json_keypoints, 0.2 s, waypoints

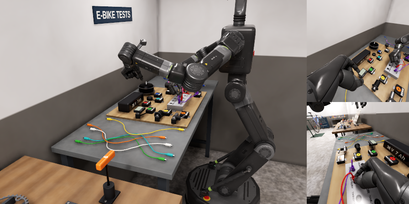R 318 25 902, -55 33 -77, 51 86 0, 0, tips 13 42 124, 16 54 125, 7 43 71, -10 41 63, -21 39 57. L 440 400 1112, -29 -49 -82, -87 50 1, 10, tips 15 -29 125, 15 -64 126, 6 -44 74, -10 -40 66, -21 -39 60. Base. Camera -69 1474 1421, 35 -87 -35, -93 -36 -2
{"right": {"points": [384.2, -13.9, 994.2, 312.8, 16.7, 902.2, 322.9, 34.0, 902.3], "thumb": [13.0, 41.8, 123.7], "index": [16.3, 53.5, 125.5], "middle": [6.7, 43.2, 70.9], "ring": [-10.1, 40.9, 62.8], "little": [-21.1, 39.5, 56.9]}, "left": {"points": [474.3, 458.8, 1210.2, 426.6, 407.4, 1111.7, 452.7, 392.3, 1111.5], "thumb": [14.9, -28.9, 124.6], "index": [15.5, -64.3, 125.7], "middle": [6.1, -43.8, 74.4], "ring": [-10.0, -40.1, 66.3], "little": [-21.3, -39.2, 59.7]}, "base": [0.0, 0.0, 0.000]}

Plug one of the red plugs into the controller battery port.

{"right": {"points": [368.5, -8.4, 1004.3, 301.6, 18.1, 907.4, 314.9, 40.7, 907.9], "thumb": [15.0, 29.8, 124.7], "index": [15.3, 64.5, 125.5], "middle": [5.7, 43.2, 73.9], "ring": [-10.2, 40.9, 64.6], "little": [-21.1, 39.4, 58.7]}, "left": {"points": [473.4, 458.8, 1210.6, 425.8, 407.5, 1112.0, 452.1, 392.4, 1111.8], "index": [14.9, -64.5, 125.8], "middle": [6.1, -43.7, 74.4], "little": [-20.6, -39.3, 59.2]}}
